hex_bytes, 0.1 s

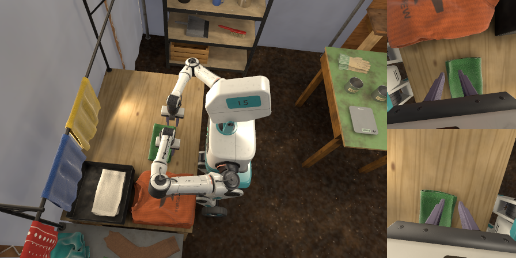R -51 1425 760, -3 100 0, 100 3 -8, 44. L -71 1425 565, -4 100 0, -100 -4 8, 44. Base. Camera 2304, 5 89 45, 100 -6 0

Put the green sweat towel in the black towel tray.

800800800800800800A87800800800800800800A8879B800838
